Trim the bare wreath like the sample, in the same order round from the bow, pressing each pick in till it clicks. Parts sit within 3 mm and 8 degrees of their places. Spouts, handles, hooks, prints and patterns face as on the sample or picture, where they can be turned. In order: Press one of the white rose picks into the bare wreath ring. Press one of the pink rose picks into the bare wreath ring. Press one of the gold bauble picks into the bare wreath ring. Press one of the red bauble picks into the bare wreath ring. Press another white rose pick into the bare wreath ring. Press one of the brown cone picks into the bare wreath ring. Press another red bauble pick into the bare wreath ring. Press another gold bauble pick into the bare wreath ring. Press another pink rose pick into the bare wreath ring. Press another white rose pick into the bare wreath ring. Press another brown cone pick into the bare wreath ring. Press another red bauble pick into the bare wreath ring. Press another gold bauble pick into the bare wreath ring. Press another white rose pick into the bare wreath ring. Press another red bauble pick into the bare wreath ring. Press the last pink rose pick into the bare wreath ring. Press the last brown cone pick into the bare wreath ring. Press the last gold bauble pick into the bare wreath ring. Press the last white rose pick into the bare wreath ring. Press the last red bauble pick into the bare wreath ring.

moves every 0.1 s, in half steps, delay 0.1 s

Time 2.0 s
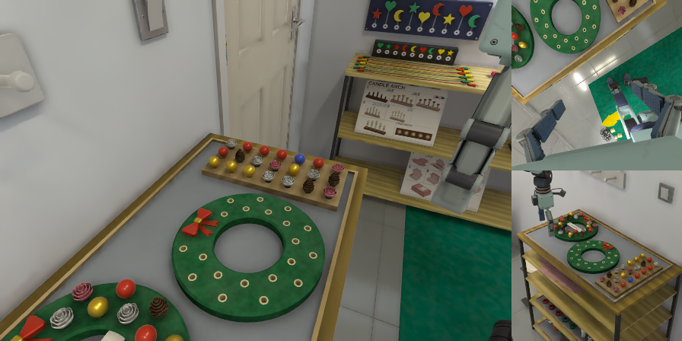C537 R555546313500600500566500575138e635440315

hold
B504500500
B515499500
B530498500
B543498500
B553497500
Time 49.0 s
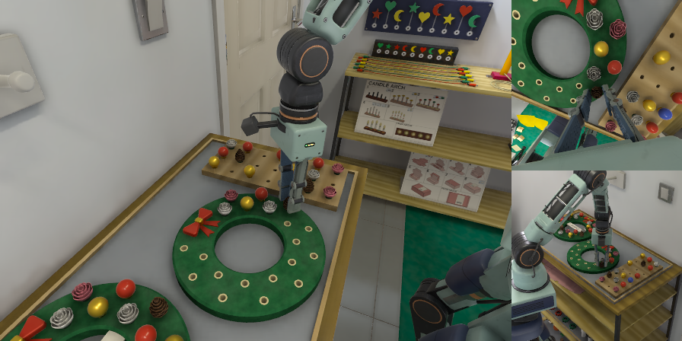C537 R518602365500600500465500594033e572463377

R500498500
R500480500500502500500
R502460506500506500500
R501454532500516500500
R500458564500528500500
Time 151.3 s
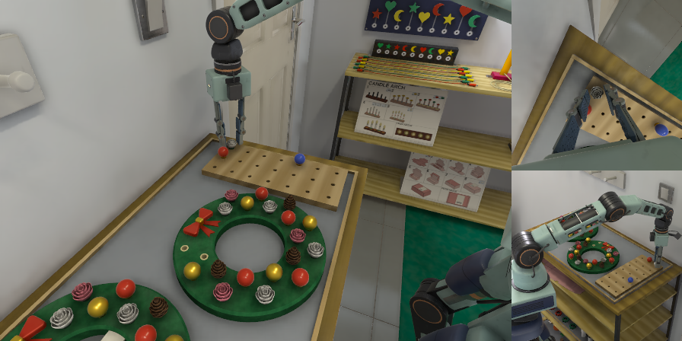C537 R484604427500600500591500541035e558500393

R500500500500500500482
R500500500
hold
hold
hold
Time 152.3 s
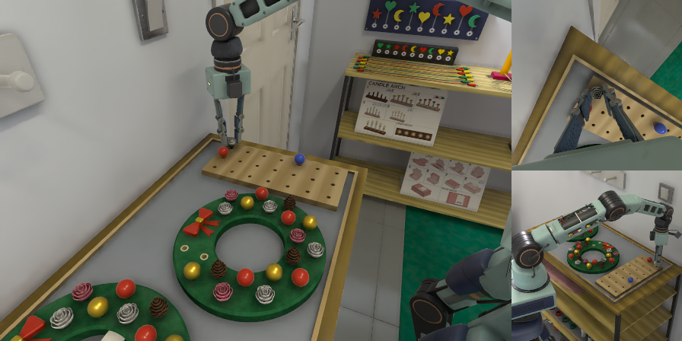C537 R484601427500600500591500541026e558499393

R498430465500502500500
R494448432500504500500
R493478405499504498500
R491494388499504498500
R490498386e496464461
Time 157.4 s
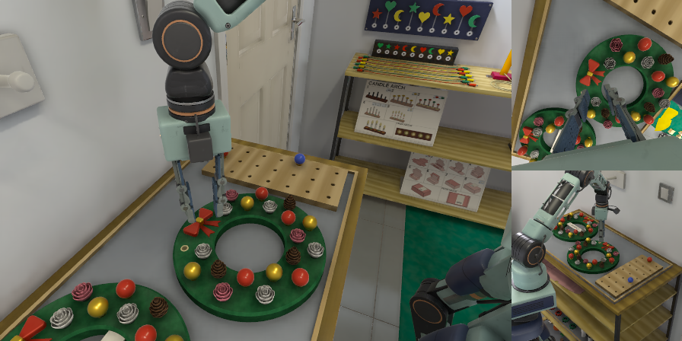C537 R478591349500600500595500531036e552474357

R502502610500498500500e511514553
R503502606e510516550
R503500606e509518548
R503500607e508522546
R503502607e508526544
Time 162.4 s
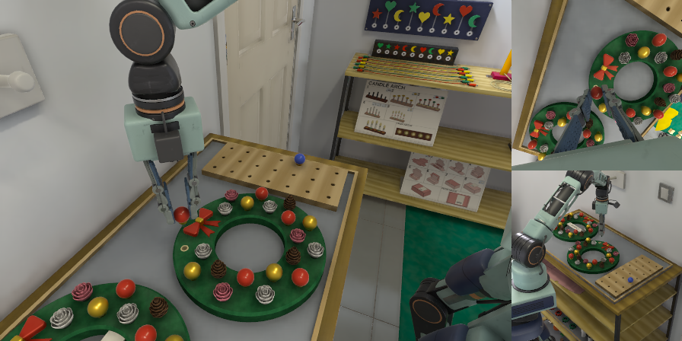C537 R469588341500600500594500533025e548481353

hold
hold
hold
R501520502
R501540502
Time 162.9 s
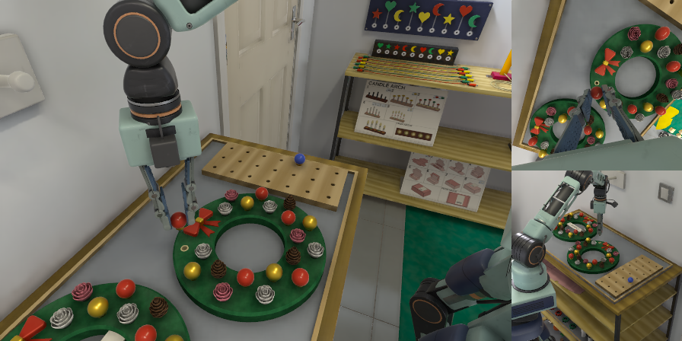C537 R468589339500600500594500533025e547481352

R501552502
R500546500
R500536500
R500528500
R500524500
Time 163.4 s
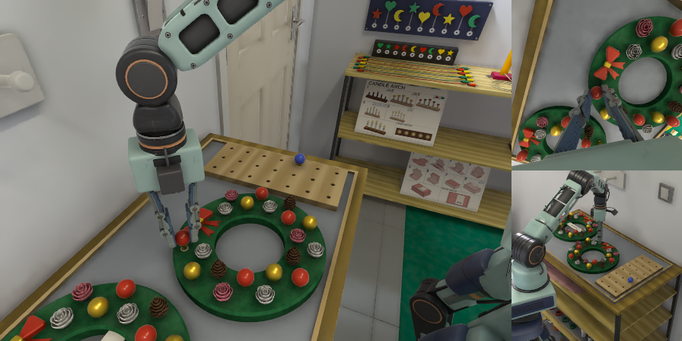C537 R468601339500600500594500533025e544486352

R500524500
R501524502
R501530502
R501532502
hold
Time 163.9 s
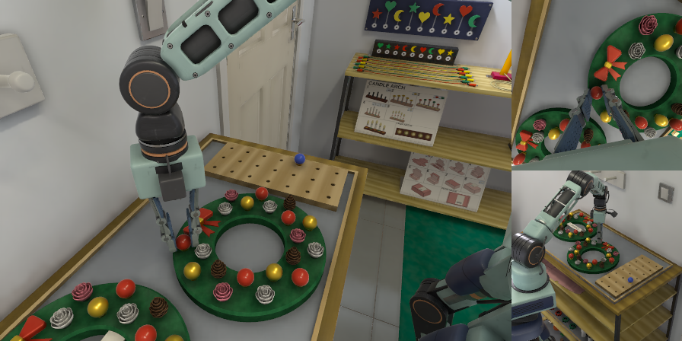C537 R468603339500600500594500533025e543489352

hold
R501512502
R501496502
R501494502
R501492502
hold
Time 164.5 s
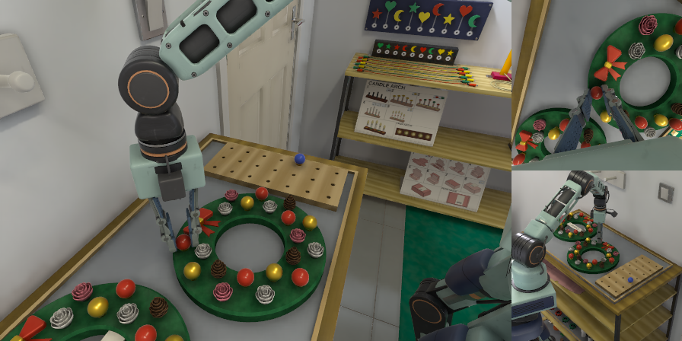C537 R468603339500600500594500533025e543488352

hold
R500492500500500500510
hold
hold
R502500499
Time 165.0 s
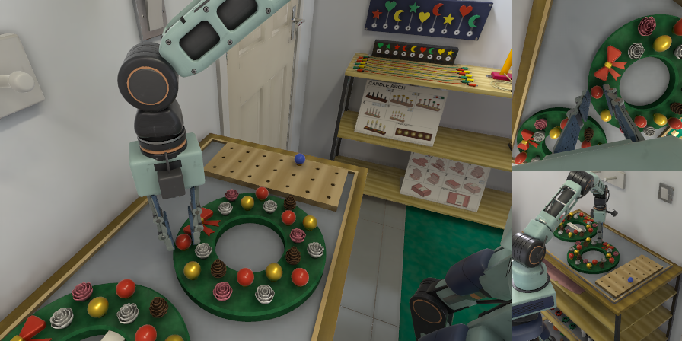C537 R468601339500600500595500533035e544487352

R502500499
R500482500
R500460500
R500436500
R504420499e523460504
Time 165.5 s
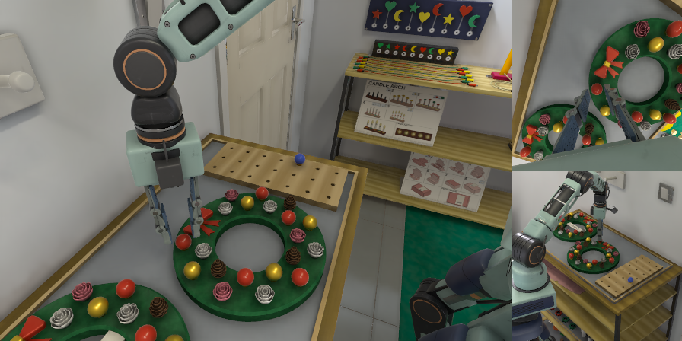C537 R469596339500600500595500533035e545485351

R506412500e525456506
R515418501e529456502
R532430499e537448501
R548444497e544444503
R550468497
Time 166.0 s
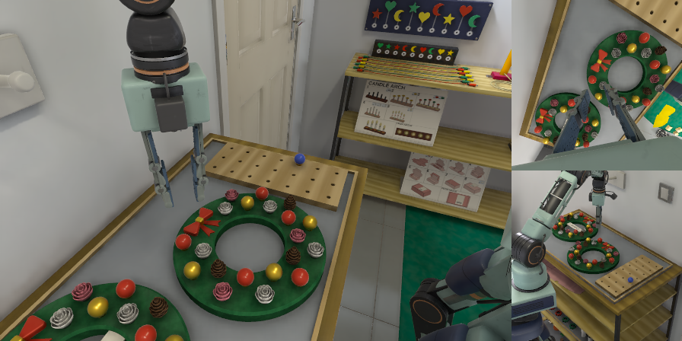C537 R474574339500600500594500533035e553472352

R542492497
R525502499
hold
hold
hold
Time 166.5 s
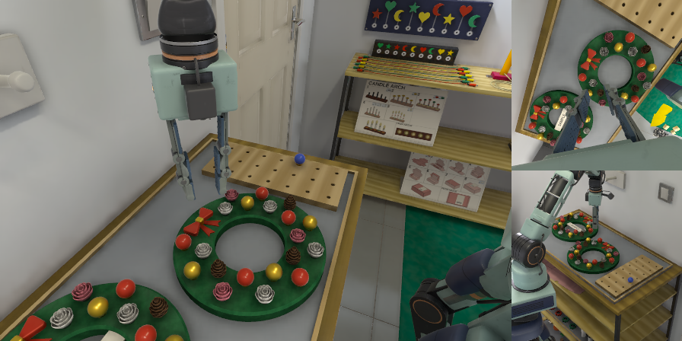C537 R481572339500600500594500533035e560464353

hold
hold
hold
hold
hold
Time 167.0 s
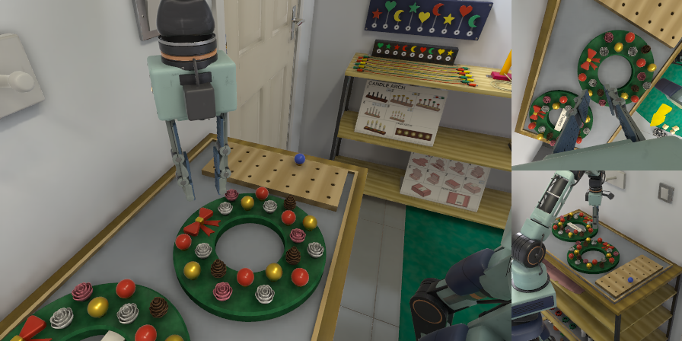C537 R481572339500600500594500533035e560464353

hold
hold
hold
hold
hold
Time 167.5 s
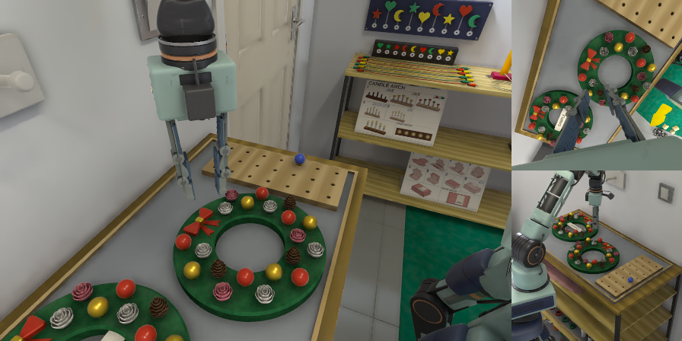C537 R481572339500600500594500533035e559464353

done
